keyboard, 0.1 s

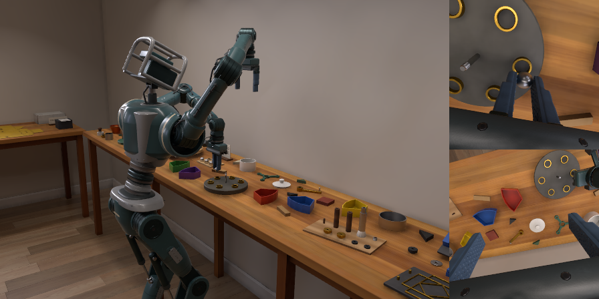R 91 181 1739, 0 100 0, -58 0 81, 110. L -35 586 1931, 0 100 0, -58 0 81, 20. Base. Camera 1530, 0 25 97, 100 0 0

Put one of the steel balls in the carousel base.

L> d1 f11 s1 x20
